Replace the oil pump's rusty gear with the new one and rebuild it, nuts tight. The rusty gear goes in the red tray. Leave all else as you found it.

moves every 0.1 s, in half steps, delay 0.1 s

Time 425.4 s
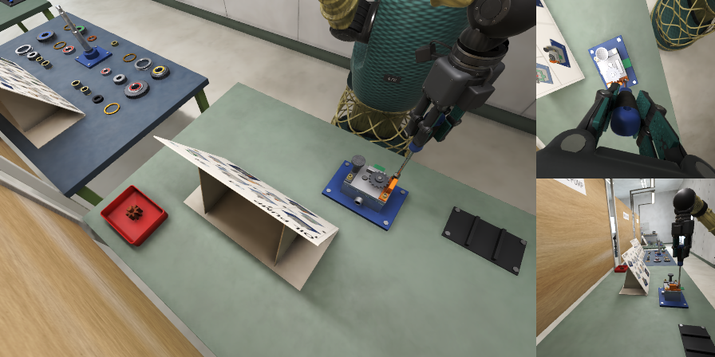C559 R571599335500600499599500515030e513539441

R500502500501604502500
R500502500500604503500e558460519
R500502500501604502500
R500502500501606502500e569462517
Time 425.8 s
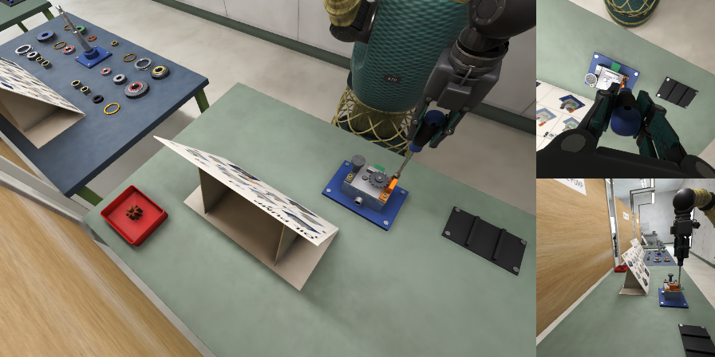C559 R571599335501600499580499440030e524530445

R500502500501606504500
R500502500501604504500e577466514
R500502500502604503500
R500504500501604502500e581474510
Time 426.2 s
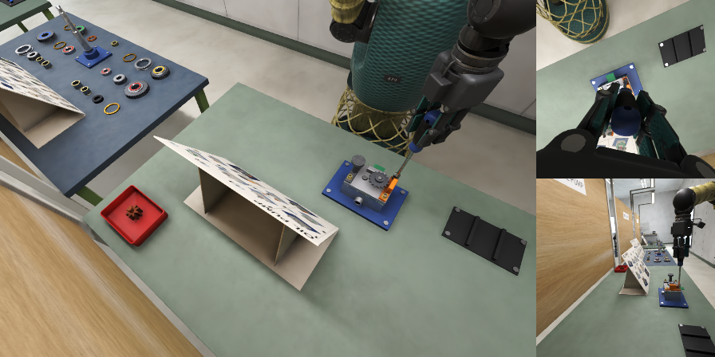C559 R571599334501600499514499401030e539523449

R501504502501604502500
R501504502502604503500e589484507
R501504502502606503500
R500504500501606502500e592492500
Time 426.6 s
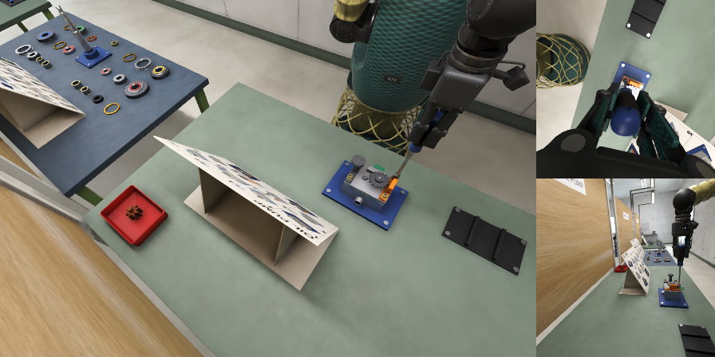C559 R571599334501600499439500421030e556518452

R501504502501604502500
R501504502502596503500
R503504500502560503500e558502495
hold
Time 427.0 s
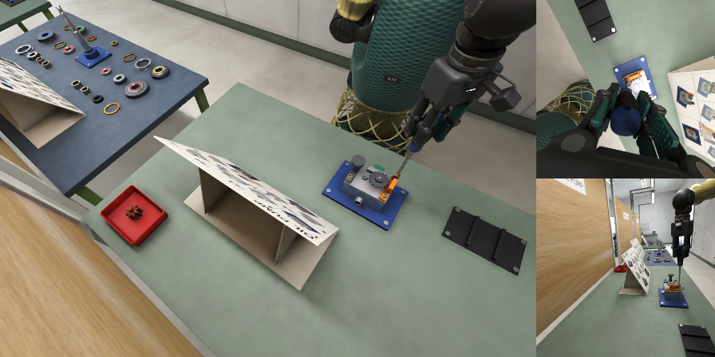C559 R571599335501600499402501482030e575517453

R498504501501502502500
hold
R500504500501500502511
hold
